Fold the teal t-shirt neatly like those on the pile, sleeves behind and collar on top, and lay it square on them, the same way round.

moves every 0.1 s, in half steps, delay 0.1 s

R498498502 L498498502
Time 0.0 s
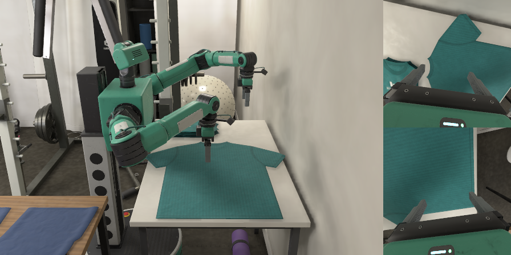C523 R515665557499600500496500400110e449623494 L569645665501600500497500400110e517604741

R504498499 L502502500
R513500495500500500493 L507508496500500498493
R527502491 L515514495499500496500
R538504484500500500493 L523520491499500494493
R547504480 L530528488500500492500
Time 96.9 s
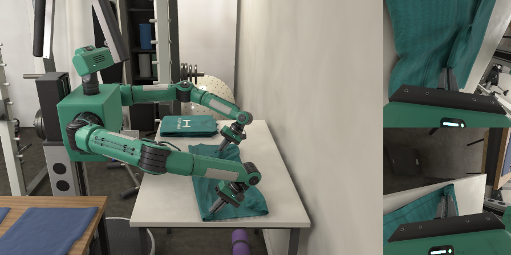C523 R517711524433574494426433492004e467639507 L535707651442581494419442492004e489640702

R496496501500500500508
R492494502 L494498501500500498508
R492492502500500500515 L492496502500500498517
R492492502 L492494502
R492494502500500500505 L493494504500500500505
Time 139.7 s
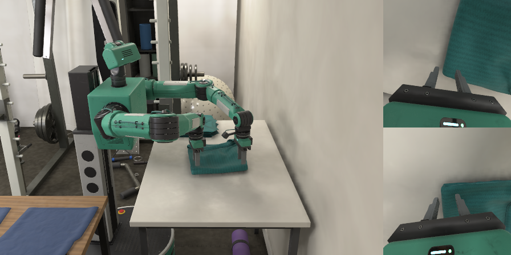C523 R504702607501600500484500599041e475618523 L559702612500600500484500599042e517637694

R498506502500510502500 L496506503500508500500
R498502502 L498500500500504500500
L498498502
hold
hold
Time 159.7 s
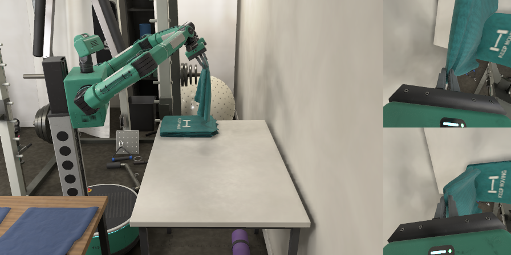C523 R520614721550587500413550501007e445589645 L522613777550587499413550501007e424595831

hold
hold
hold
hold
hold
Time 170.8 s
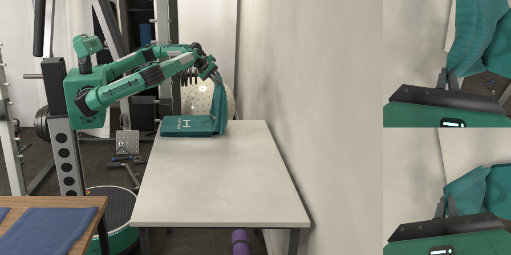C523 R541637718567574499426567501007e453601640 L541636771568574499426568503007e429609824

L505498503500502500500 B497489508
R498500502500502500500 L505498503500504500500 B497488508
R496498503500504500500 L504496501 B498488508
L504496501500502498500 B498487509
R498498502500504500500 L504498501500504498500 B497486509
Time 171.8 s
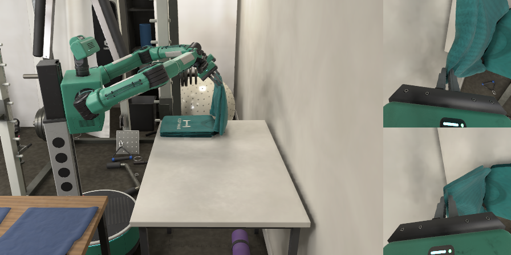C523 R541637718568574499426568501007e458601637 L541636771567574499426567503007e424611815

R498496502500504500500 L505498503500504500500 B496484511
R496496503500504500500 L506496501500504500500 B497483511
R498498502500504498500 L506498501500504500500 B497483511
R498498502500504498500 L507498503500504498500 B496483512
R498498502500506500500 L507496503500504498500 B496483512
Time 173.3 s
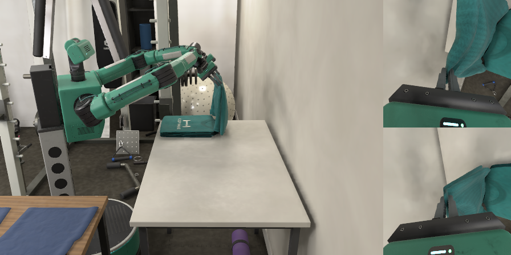C523 R541637718567574499426567501007e469600632 L541636771568573499427568503007e415615792

R498498502500504498500 L506496501500504500500 B497483511
R496496503500504498500 L504498501500504498500 B497484511
R496496503500504500500 L504498501500504498500 B497485510
R498496502500504500500 L505498503500504500500 B497485510
R498498500500504498500 L504496501500504500500 B497485510
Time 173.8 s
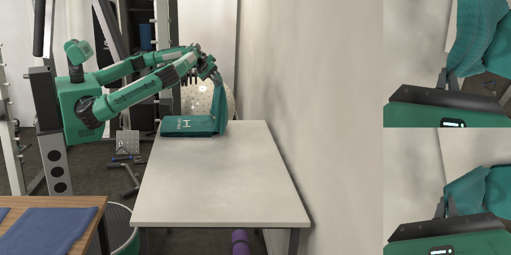C523 R541637718567574499426567501007e472600631 L541636771568573499427568503007e414616784

R498498500500504498500 L504498499500504500500 B497486509
R498498500500504500500 L504498499500504498500 B497487509
L502496502 B497487509
R496498503500502500500 L503496504500502498500 B497487508
R498496500500504498500 L502496500500504500500 B497488507
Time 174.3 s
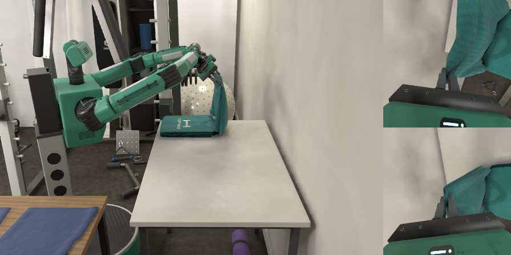C523 R541637718567574499426567501007e474600630 L541636771568573499427568502007e414617777

R498498500 L502498500 B498489507
R498498500500502500500 L502498502500502500500 B498490507
R498498502500502500500 L502498502500502498500 B498490507
L500498500 B498491506
R496496501500502500500 L498496500500502500500 B498492505
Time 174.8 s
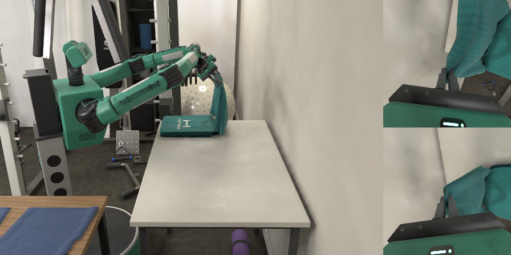C523 R541637718567574499426567501007e476600629 L542636770568574498426568503007e414618772

R498496498500502500500 L500496500500502500500 B498493505
R498496500500502498500 L500496500 B498493505
L498496500500502498500 B499494504
R496498501 L498498498 B499495503
R496498501500502500500 L498498500 B499496502
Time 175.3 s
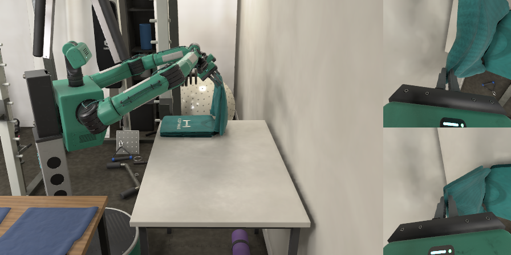C523 R541637718568574499426568501007e477600629 L541636770568573498427568503007e414618768

B499497502
hold
L496498499 B500499501
L496498499500500500500
L498498498
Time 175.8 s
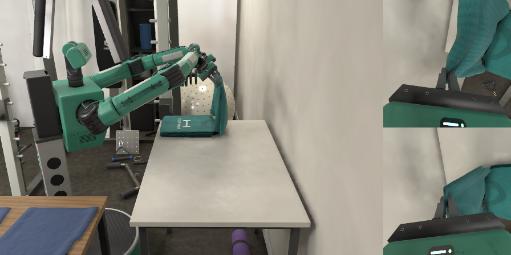C523 R541637718568574499426568501007e477600629 L541636771568573499427568502007e414618767

hold
hold
hold
L496498499
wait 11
L496498499
R498498498e503500505 Le505500495
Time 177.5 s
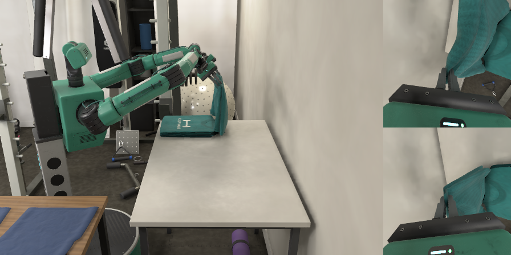C523 R541637718568574499426568501007e477600629 L542636770568574499426568502007e414618766

Re503496505
Re505496505 Le504496499
R496500501e506496507 Le504498499
Re506494507 Le504496499
Re505492505 L496500499e504494499
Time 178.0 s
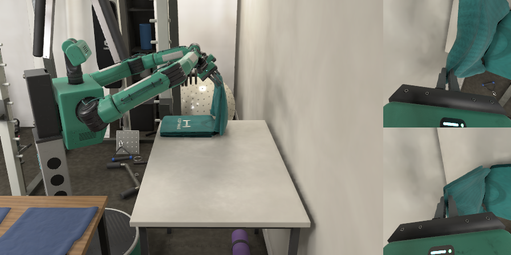C523 R541637718568574499426568501007e478597629 L542636770568574499426568502007e413616768

R498498498e505490505 Le504492501
Re507488505 Le502490502
Re507486505 Le503488504
Re507486507 Le504488501
Re507484507 Le504488501
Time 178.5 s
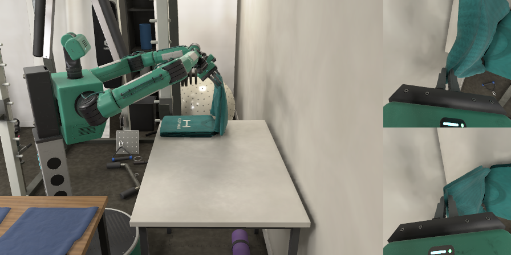C523 R541637718568574499426568501007e480592628 L541636770568574499426568503007e412612771

Re507484507 Le504486501
Re507482507 Le504486501
Re507482507 Le504486501
R498498498e507482507 L496498499e504484499
Re508484509 Le506484499
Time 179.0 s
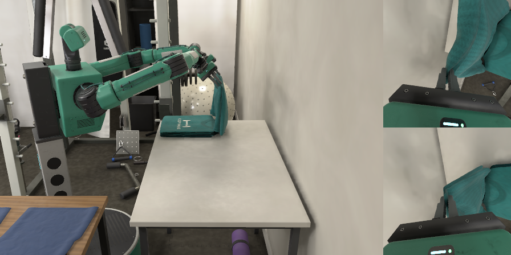C523 R541637718568574499426568501007e481587628 L541636770568574499426568503007e412608773

Re506484509 Le505484497
Re506484509 Le505486497
Re506486509 Le505488497
Re506484509 Le505486495
Re504484511 Le505486495
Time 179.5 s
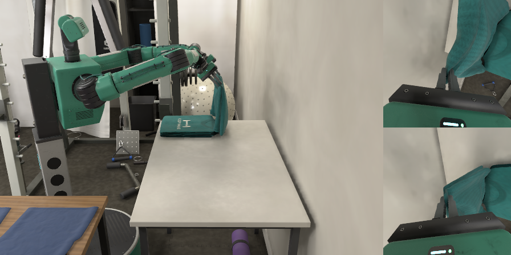C523 R541638718568574499426568501007e483581629 L541636770568574499426568503007e411602775

Re504486511 Le507488494
Re504488511 Le507488493
Re504488509 Le507488493
Re504488511 Le507488493
Re504488511 Le507488493
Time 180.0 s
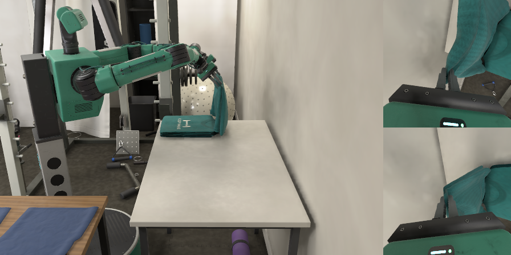C523 R541638718568574499426568501007e484576629 L541636770568574499426568502007e411597776

Re504488511 Le506488491
Re504486511 Le506486491
R498498498e503484514 Le508484488
Re503486514 Le508486488
Re502486512 Le508486488
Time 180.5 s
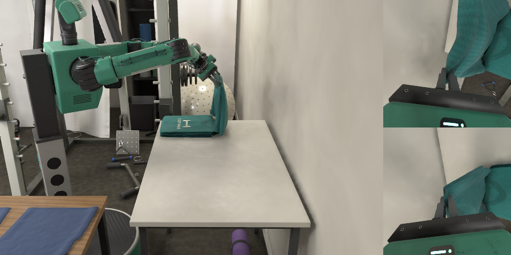C523 R541638718568574499426568501007e485571630 L541636770568574499426568503007e411593776

Re503486514 L496496499e508484488
R498496500e501486514 Le507484486
Re501486514 Le507486486
Re501488514 Le507486484
R498496498e500486512 Le509486484
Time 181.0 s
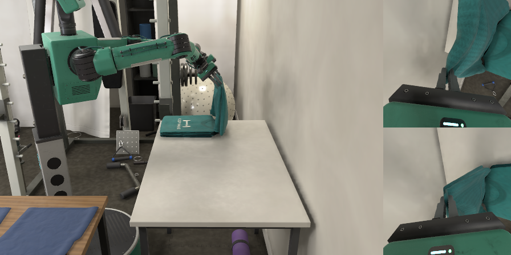C523 R541637718568574499426568501007e485565632 L542636770568574498426568503007e411586775

Re500490512 L496494499e509488484
Re498494513 Le507492484
Re498494511 Le507492484
L495496497
Re498498511 Le507496486
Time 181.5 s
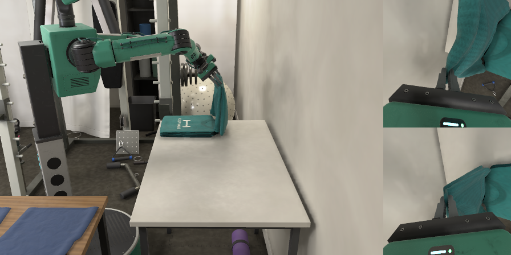C523 R541637718568574499426568501007e485561634 L542636771568574499426568503007e412583774

R498496498e498498511 Le507498484
Re498496513
hold
Re499506506 Le508500488
R498494498
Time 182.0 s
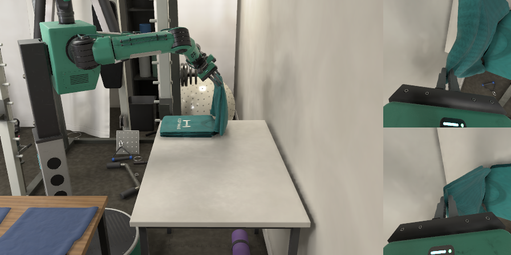C523 R541638718568574499426568501007e485560634 L541636770568574498426568503007e412582773

hold
hold
hold
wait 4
R494498499 L492496502
R490498500 L487498507
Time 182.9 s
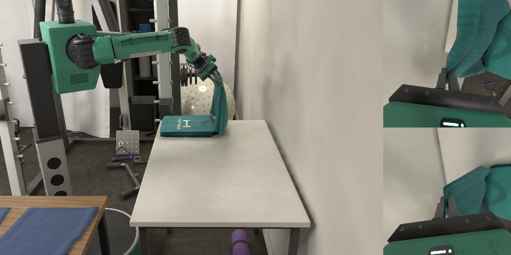C523 R541637718568574499426568501007e485560634 L541636771568574498426568503007e412581774

R486500501 L482500512500498498500
R482502502 L478502515498496498500
R478504502500500498500 L475504515
R476504503 L473506509500498498500
R476504503 L473506508
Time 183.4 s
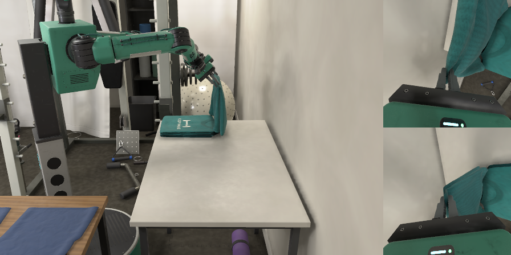C523 R536639719568573499427568501007e485560635 L537638774568573499427568500007e407581780

R474504501500500498500 L472506504
R470506502 L470506502
R468508502500500498500 L465508501500498498500
R466510503501498496500 L465510501499500496500
R465510501 L464512503
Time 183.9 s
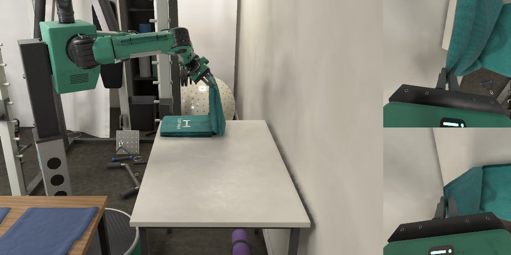C523 R529641720569572500428569501007e485561636 L529640775570572500428570500007e400582787

R464512501499500496500 L464512501500500498500
R464512501 L463512499499500496500
R461516500499500496500 L461516500
R463518499 L461518500499500496500
R461522500499500496500 L461520498e477508517
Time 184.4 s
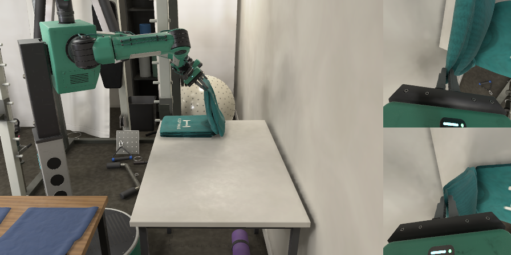C523 R520646720571570500430571500007e484563638 L520645776572570499430572500007e392584794

R461524498 L459524498501500496500
R459528498501500496500 L459528498
R459528498501500496500 L457532499499500496500
R457530499499500496500 L457530500499500496500
R457532500499500496500 L457532499499500496500
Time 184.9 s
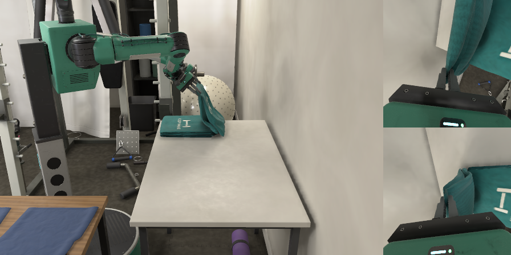C523 R509653720573568500432573500007e483567642 L509652776574568499432574500007e383588799

R459532500499500494500 L459532498501500496500
R459532498 L457534499501500496500
R457534499501500496500 L458532496499500494500
R459534498501500494500e486526529 L457534499499500494500
R459538498499500494500 L457538499499500494500
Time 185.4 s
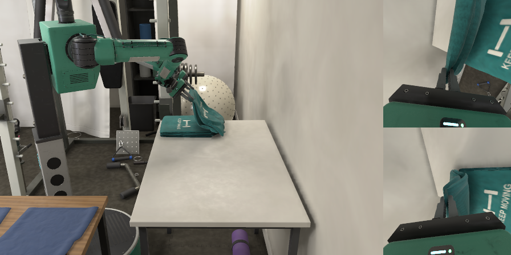C523 R500662721576565500435576501007e481573647 L500661776576565499435576500007e375595802

R457538500499500494500 L457540499501500494500
R457542499501500494500 L457542499501500494500
R458540496501500494500 L459540498501500494500
R458540496501500494500 L459540498499500494500
R459538498501500494500 L458540496499500494500
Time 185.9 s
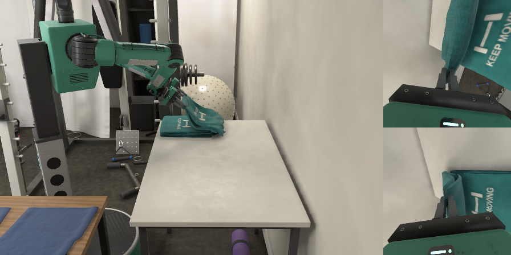C523 R488674721580560500440580500007e476583655 L488673776580560499440580500007e362607803

R461538498499500494500 L461536498501500494500
R463534499499500494500 L463534497501500494500
R465530499501500494500 L465532497500500492500
R463532497501500494500 L465532497500500492500
R463532497500500492500 L463532497498498492500
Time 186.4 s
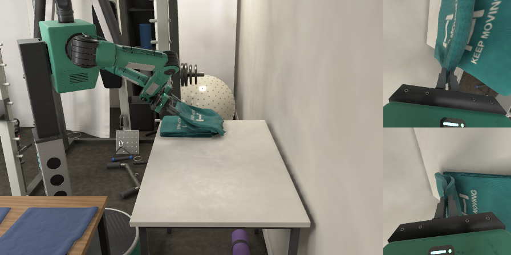C523 R478683721583556500444583500007e470593661 L478682776583556499444583501007e350618801

R463530497500500492500 L463530499499498494500
R463530499500500492500 L463530497500500492500
R465530499500500492500 L463530497500500492500
R465530499499500494500 L465530497500500492500
R469526496499500494500 L469524498501500494500
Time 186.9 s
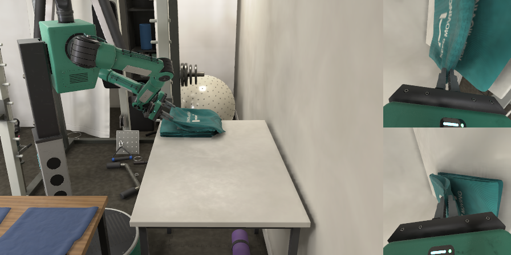C523 R469692721586550499450586500007e462602666 L469691777587550500450587500007e338628796

R473520497501500494500 L474520495499500494500
R477516498 L479518496499500494500
R484512499499500496500 L483512497
R489508496 L487506498
R495502497
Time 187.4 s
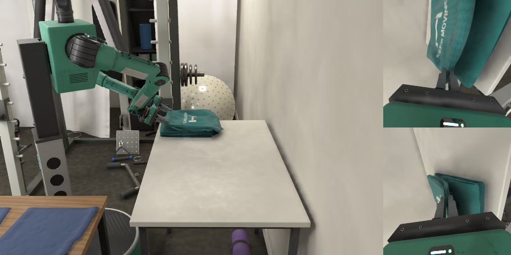C523 R464696721588547499453588500007e457607668 L464695777588547499453588500007e332633792

hold
L500498498
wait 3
R499498496 L499498496
R501498494 L501498496
hold
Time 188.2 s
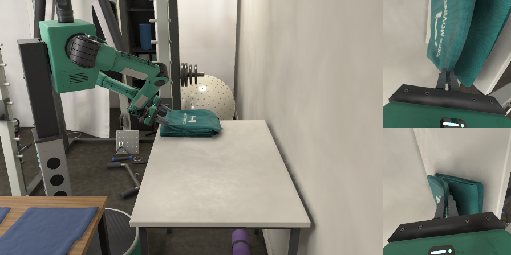C523 R464696721588547499453588500007e458607668 L464696776588547499453588500007e332634792

L499496496
R500498498
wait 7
R497500496 L497498496500500498500
R495500497502500498500 L495500497
R493502495 L493502495502500498500
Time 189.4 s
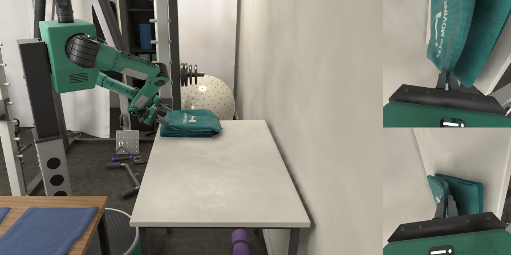C523 R464697721588547499453588500007e457608668 L464696776588547499453588500007e331634791

R491502494501500496500 L493502495501500496500
R488504492 L491506494
R486506493499502496500 L489506494499500496500
R486506493 L488506492501500496500
R487506495501500496500 L488506492
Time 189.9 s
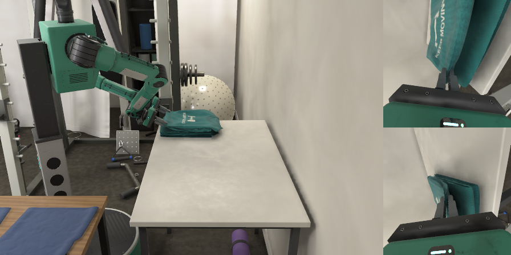C523 R461698720589545499455589501007e455610669 L461698775590544499456590500007e327638787

R491506494501500496500 L490506492501500496500
R490506492 L491506494
R488508492500500498500 L488508492499500496500
R486508493499500496500 L489506494
R489508494 L489508494499500496500
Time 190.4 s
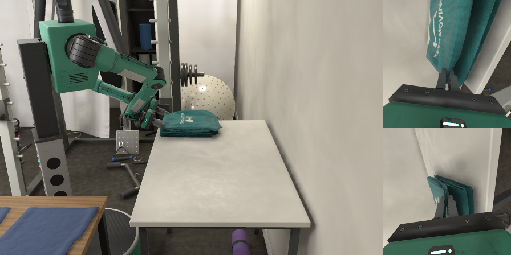C523 R458701719591542499458591501007e452613670 L459700774591542499458591501007e324642783

R491508494502500498500 L491508494
R493506495502500498500 L493506493
R495502495 L493502495
R497500496500500498500
L497502496500500500500
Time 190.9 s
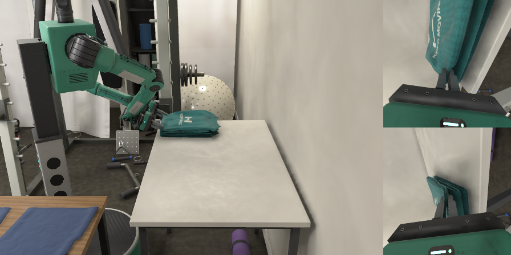C523 R457702718591541499459591501007e451615670 L457701774592540499460592501007e322644780

hold
hold
hold
hold
hold
hold
hold
hold
hold
hold
hold
hold
hold
hold
hold
R498498498
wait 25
R502496498500500500506 L500496498500500500506
R502492498500500500513 L500492498500500500513
